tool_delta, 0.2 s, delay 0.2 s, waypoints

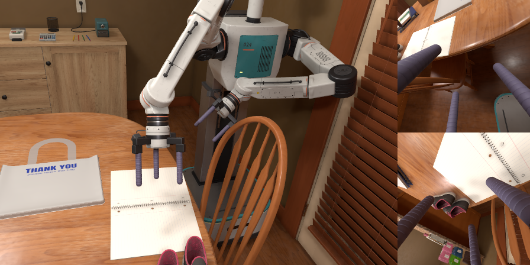R -67 611 775, 8 88 -46, -18 47 87, 116. L 77 675 1217, -66 59 -47, -44 21 87, 116. Camera 1534, 4 50 87, 100 -8 0

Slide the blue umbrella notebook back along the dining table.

done
